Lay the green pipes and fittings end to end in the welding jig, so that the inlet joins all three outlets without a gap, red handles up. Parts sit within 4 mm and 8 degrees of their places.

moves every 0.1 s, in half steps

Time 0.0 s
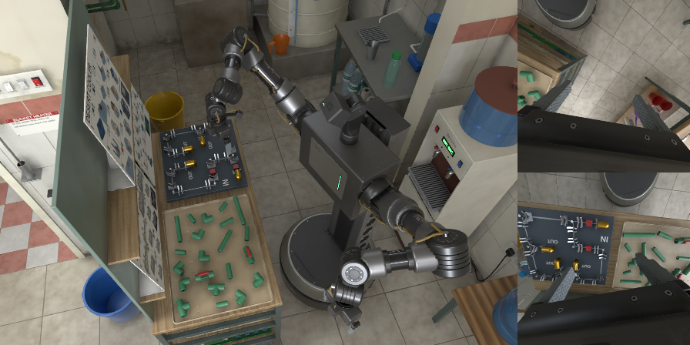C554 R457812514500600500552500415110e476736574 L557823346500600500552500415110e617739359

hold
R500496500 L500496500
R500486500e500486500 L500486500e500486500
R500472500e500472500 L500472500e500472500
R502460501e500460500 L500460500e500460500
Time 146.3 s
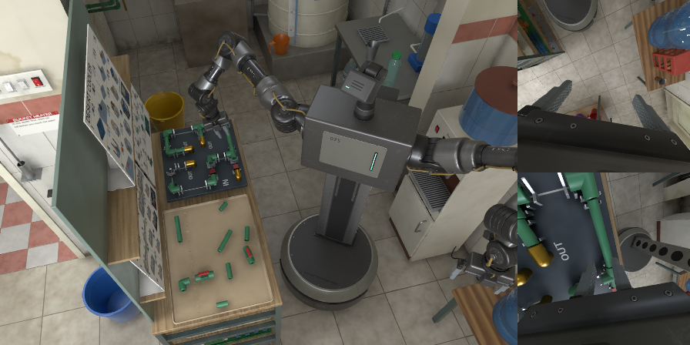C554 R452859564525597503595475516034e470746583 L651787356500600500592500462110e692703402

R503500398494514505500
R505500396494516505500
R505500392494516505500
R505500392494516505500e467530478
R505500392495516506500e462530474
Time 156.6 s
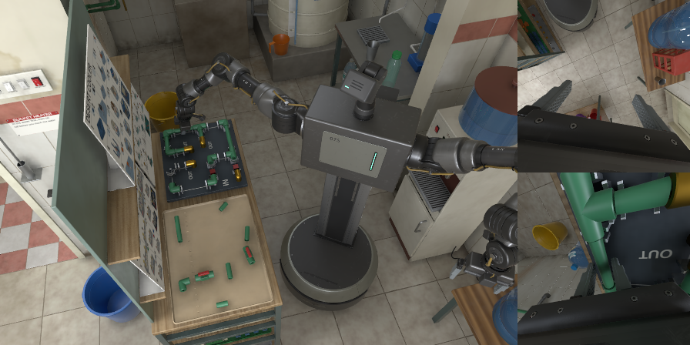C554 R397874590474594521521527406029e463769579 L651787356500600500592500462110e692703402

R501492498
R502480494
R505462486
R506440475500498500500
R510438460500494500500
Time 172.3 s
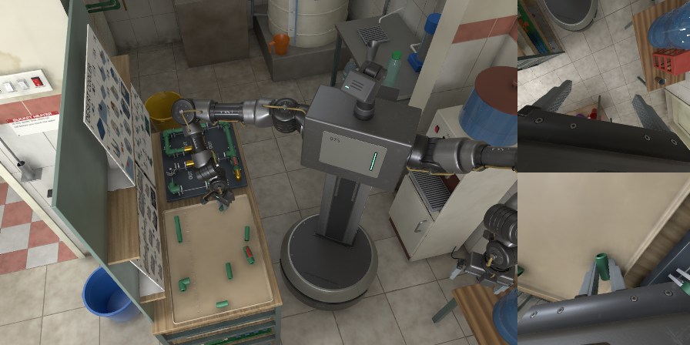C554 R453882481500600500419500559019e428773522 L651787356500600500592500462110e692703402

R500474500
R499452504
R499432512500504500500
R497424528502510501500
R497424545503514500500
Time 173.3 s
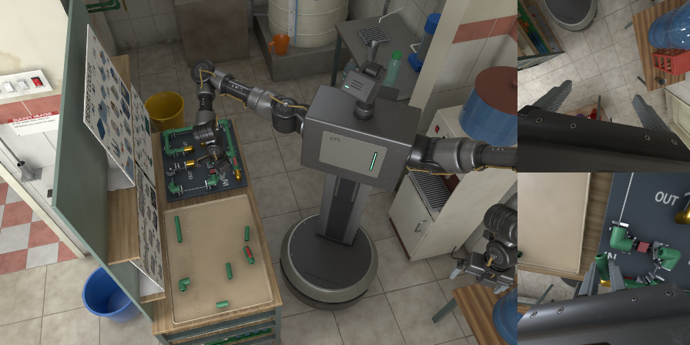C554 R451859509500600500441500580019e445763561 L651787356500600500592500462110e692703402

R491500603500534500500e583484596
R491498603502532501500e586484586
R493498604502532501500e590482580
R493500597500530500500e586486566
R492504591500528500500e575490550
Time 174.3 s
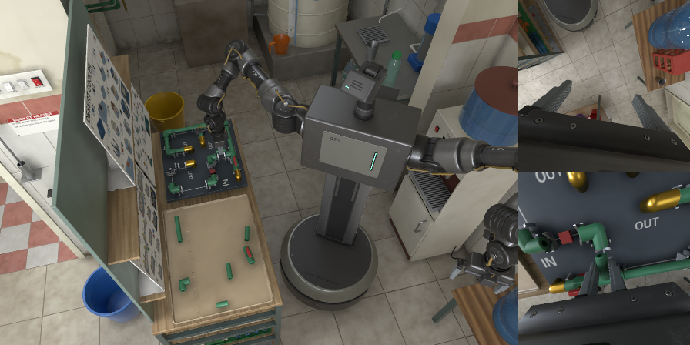C554 R448865547500600500478500598019e477761588 L651787356500600500592500462110e692703402

R499516502
hold
R500502500
hold
hold
R500504500
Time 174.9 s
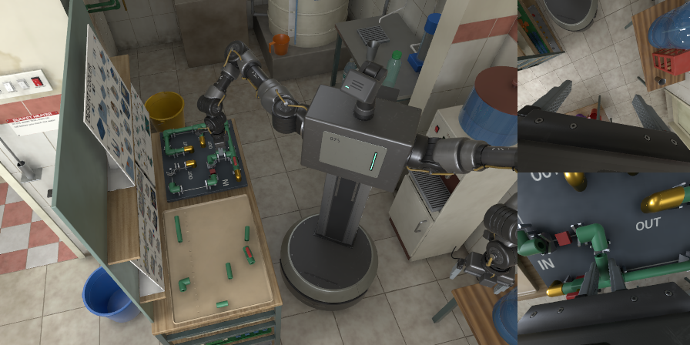C554 R448866547500600500478500598019e477762588 L651787356500600500592500462110e692703402

R500510500
R500518500
R500522500500498497500
R500524500
R500522500500500500500
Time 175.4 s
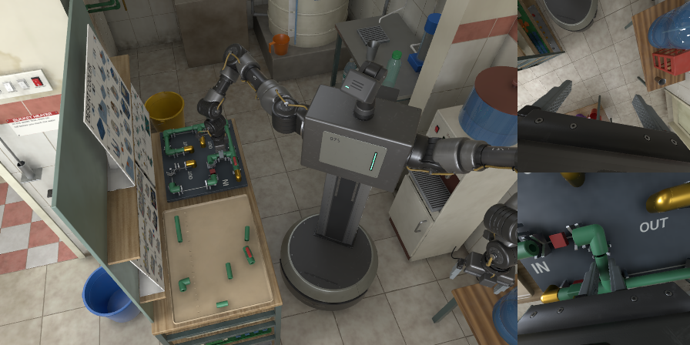C554 R448872547501600500478500597019e475765587 L651787356500600500592500462110e692703402

R501518498
R500512500e502512501
Re503508502
hold
hold
hold
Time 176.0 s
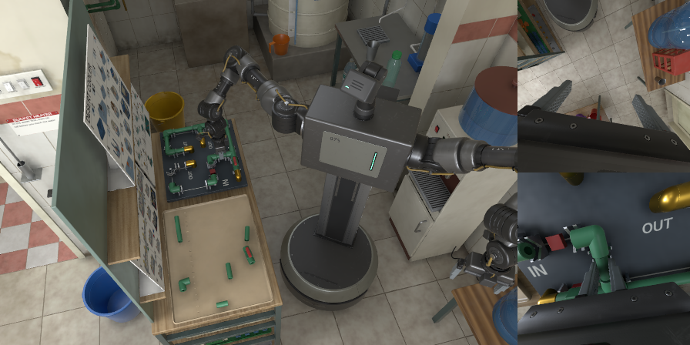C554 R448874547500600500478500598019e475768587 L651787356500600500592500462110e692703402

R500500500500500500510
hold
hold
hold
R500494500
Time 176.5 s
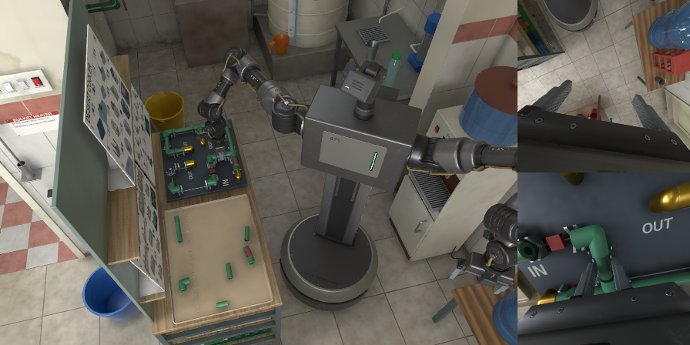C554 R448874547500600500478500598029e475768587 L651787356500600500592500462110e692703402

R500482500
R502464497
R503444492500502500500
R506438482501506498500e497464498
R511448466501512496500
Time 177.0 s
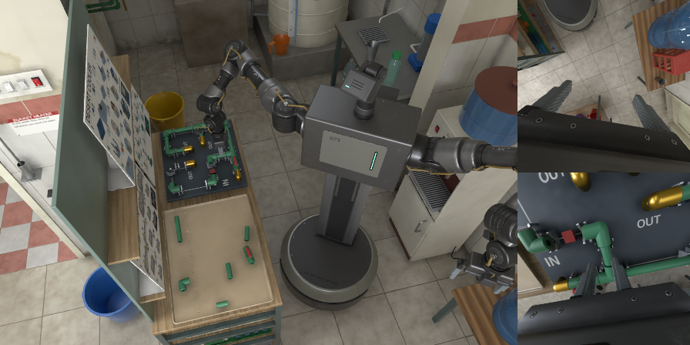C554 R449862544501600500481500598029e476760588 L651787356500600500592500462110e692702402

R514468444499518494513
R520486423500524493500
R524496411502528491500
R527500403502532491500e419516438 Le499500502
R529500400500534490500e421522429
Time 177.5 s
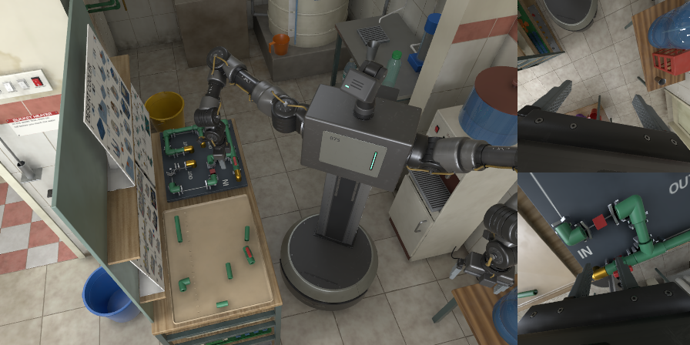C554 R455859522507600500506500600042e460760577 L651787356500600500592500462110e692702402

R531498398498534489500e423522426
R529498400497532490500
R528500401499532492500
R529500400497534490500
R529500400497534490500
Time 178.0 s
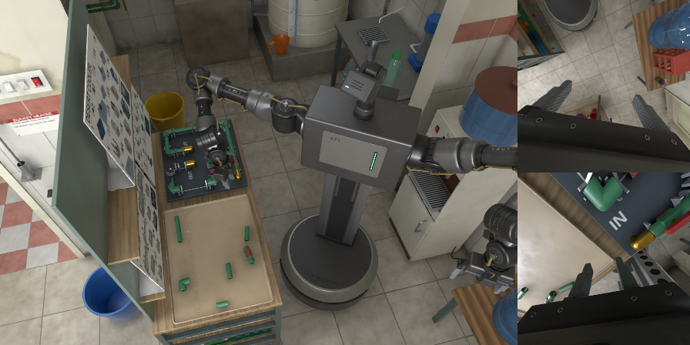C554 R462859495515599494536500593042e440764555 L651787356500600500592500462110e692702402

R528500401496532492500
R529500400496532492500
R529498400494532491500
R529498400493532492500
R528498399495534494500
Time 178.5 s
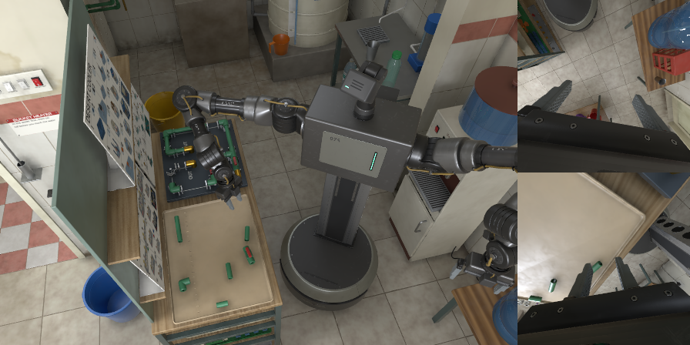C554 R469859470519597486559500581042e429767529 L651787356500600500592500462110e692703402

R528500401495534494500
R529500400493532492500e487504406
R529500400492532494500
R528498399492532494500
R528502401492532494500
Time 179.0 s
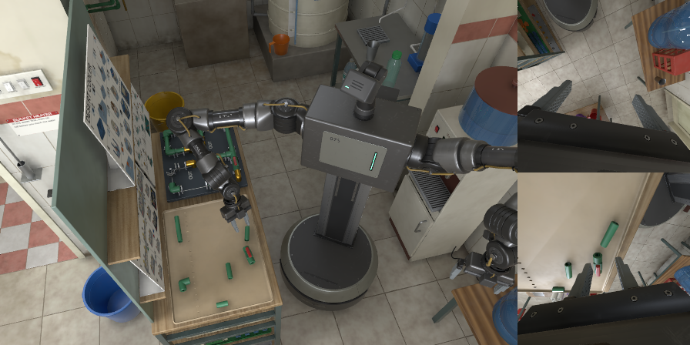C554 R477859441518595474582500557042e426769504 L651787356500600500592500462110e692703402

R528508409491530496500
R525520419492528497500
R518528436494522498500
R512536457497514498500
R506534475498508499500
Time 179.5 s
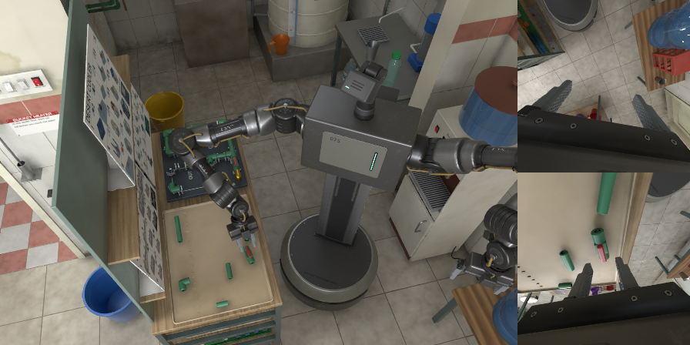C554 R482866423515593466592499539042e429775485 L651787356500600500592500462110e692703402

R503522490497504500500
R500512500
hold
hold
R500500500
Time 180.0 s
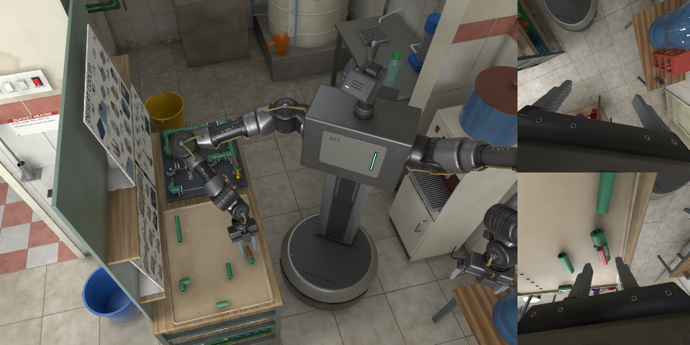C554 R482868422514593465593500538042e429777484 L651787356500600500592500462110e692703402

Re501494496
hold
hold
hold
R500514500
